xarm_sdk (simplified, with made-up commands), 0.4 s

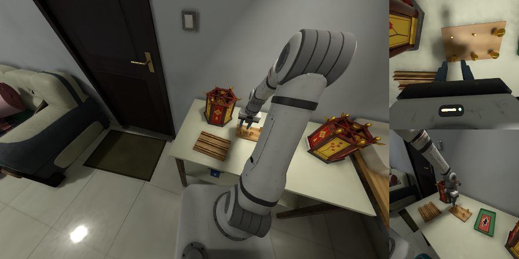R 520 -125 91, 0 0 -100, -26 -97 0, 32. Base. Camera -1 153 706, 62 3 -79, 5 -100 0
arm.set_servo_cartesian([519.6, -124.6, 91.3, -179.7, -0.1, -15.1])
arm.set_gripper_position(251)
base.move(0.0, 0.0, 0.0)

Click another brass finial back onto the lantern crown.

arm.set_servo_cartesian([519.7, -124.5, 82.1, -179.9, -0.3, -15.1])
base.move(-0.2, 0.0, 0.0)
